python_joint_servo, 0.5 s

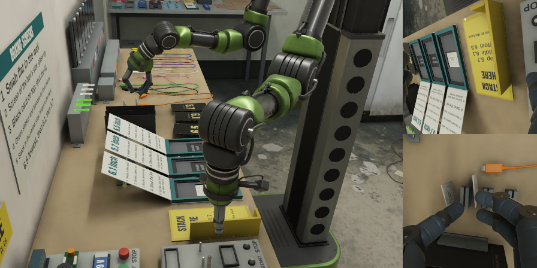R joints -19 9 93 -20 -56 -168, 601 -104 893, 16 -16 -97, -98 -13 -14, 13, tips 0 -16 145, 12 14 146, -12 14 146. L joints 51 32 68 0 -100 -162, 416 585 942, -24 -60 -77, 29 71 -64, 126, tips 0 75 145, 12 -74 147, -12 -74 147. Torso joints 692. Base. Camera 590 1213 1463, -15 -85 -50, -99 15 5
right.servo_j([-0.332, 0.154, 1.622, -0.347, -0.985, -2.926])
right.gripper.move(0.013)
right.move_thumb(0.000, -0.016, 0.145)
right.move_index(0.012, 0.014, 0.146)
right.move_middle(-0.012, 0.014, 0.146)
left.servo_j([0.883, 0.566, 1.181, 0.003, -1.742, -2.835])
left.gripper.move(0.126)
left.move_thumb(0.000, 0.075, 0.145)
left.move_index(0.012, -0.074, 0.147)
left.move_middle(-0.012, -0.074, 0.147)
torso.move(0.692)
base.move(0.000, 0.000, 0.000)

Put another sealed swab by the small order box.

right.servo_j([-0.319, 0.140, 1.532, -0.371, -0.879, -2.882])
right.gripper.move(0.012)
right.move_middle(-0.012, 0.014, 0.147)
